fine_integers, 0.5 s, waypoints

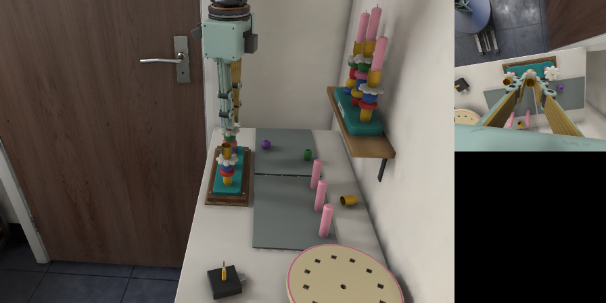R 651 549 183, 0 0 -100, 29 96 0, 25. Base. Camera 711 -254 599, -7 84 -54, 100 8 -1
65091,54914,18326,4586,31049,19,2495,0,0,0

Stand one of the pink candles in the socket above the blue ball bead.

65090,54914,19024,4573,31040,18,3624,3,1,1
